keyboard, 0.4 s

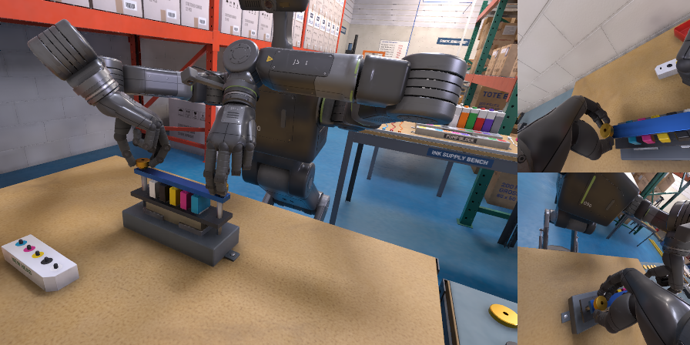R -215 217 550, 0 100 0, 94 0 35, 23, tips 15 27 124, 24 65 125, 6 65 125, -10 42 57, -22 42 51. L -48 217 466, 0 100 -1, 11 1 99, 22, tips 15 -28 124, 24 -65 125, 6 -65 125, -10 -42 56, -22 -41 51. Base. Camera 1161, 3 38 93, 100 -9 0

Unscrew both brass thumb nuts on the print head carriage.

R> f1 e45 z4 thumb 0 -2 0 index 0 2 0 middle 0 2 0 L> e45 z4 thumb 0 2 0 index 0 -2 0 middle 0 -3 0
